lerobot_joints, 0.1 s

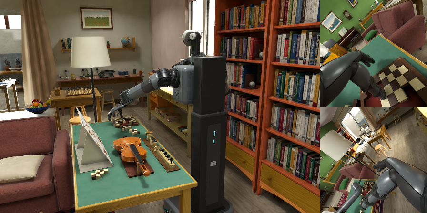R joints 28 42 10 129 83 -83 87, 519 -130 461, -11 94 -32, 95 0 -30, 96, tips 17 -13 122, 29 106 124, 6 107 125, -18 107 121. L joints 39 51 -54 82 28 -96 119, 604 408 53, -1 8 -100, -12 -99 -8, 91, tips 17 7 124, 29 -101 125, 6 -101 125, -13 -40 67. Torso joints 626. Camera -1361 962 661, 87 -43 -25, -45 -89 -2
{"right_j1.pos": 28.4, "right_j2.pos": 42.3, "right_j3.pos": 9.7, "right_j4.pos": 128.7, "right_j5.pos": 83.3, "right_j6.pos": -82.6, "right_j7.pos": 87.4, "right_grip.pos": 100, "right_thumb_x.pos": 16.8, "right_thumb_y.pos": -12.7, "right_thumb_z.pos": 121.9, "right_index_x.pos": 29.1, "right_index_y.pos": 105.9, "right_index_z.pos": 123.5, "right_middle_x.pos": 5.6, "right_middle_y.pos": 107.0, "right_middle_z.pos": 124.6, "right_ring_x.pos": -18.0, "right_ring_y.pos": 106.8, "right_ring_z.pos": 121.1, "left_j1.pos": 38.6, "left_j2.pos": 51.4, "left_j3.pos": -54.3, "left_j4.pos": 81.9, "left_j5.pos": 28.1, "left_j6.pos": -96.4, "left_j7.pos": 119.3, "left_grip.pos": 95, "left_thumb_x.pos": 16.9, "left_thumb_y.pos": 6.8, "left_thumb_z.pos": 123.7, "left_index_x.pos": 28.5, "left_index_y.pos": -100.6, "left_index_z.pos": 124.8, "left_middle_x.pos": 5.6, "left_middle_y.pos": -100.7, "left_middle_z.pos": 124.7, "left_ring_x.pos": -13.1, "left_ring_y.pos": -40.4, "left_ring_z.pos": 66.5, "t1.pos": 625.5}

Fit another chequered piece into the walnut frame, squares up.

{"right_j1.pos": 28.3, "right_j2.pos": 42.2, "right_j3.pos": 9.7, "right_j4.pos": 128.7, "right_j5.pos": 83.3, "right_j6.pos": -82.6, "right_j7.pos": 87.3, "right_grip.pos": 100, "right_thumb_x.pos": 16.8, "right_thumb_y.pos": -12.7, "right_thumb_z.pos": 121.9, "right_index_x.pos": 29.1, "right_index_y.pos": 105.9, "right_index_z.pos": 123.5, "right_middle_x.pos": 5.6, "right_middle_y.pos": 107.0, "right_middle_z.pos": 124.6, "right_ring_x.pos": -18.0, "right_ring_y.pos": 106.8, "right_ring_z.pos": 121.1, "left_j1.pos": 38.7, "left_j2.pos": 53.2, "left_j3.pos": -56.4, "left_j4.pos": 81.7, "left_j5.pos": 26.3, "left_j6.pos": -95.5, "left_j7.pos": 119.8, "left_grip.pos": 95, "left_thumb_x.pos": 17.0, "left_thumb_y.pos": 6.8, "left_thumb_z.pos": 123.8, "left_index_x.pos": 28.1, "left_index_y.pos": -100.0, "left_index_z.pos": 124.8, "left_middle_x.pos": 5.6, "left_middle_y.pos": -100.9, "left_middle_z.pos": 124.7, "left_ring_x.pos": -13.4, "left_ring_y.pos": -40.8, "left_ring_z.pos": 66.3, "t1.pos": 626.2}
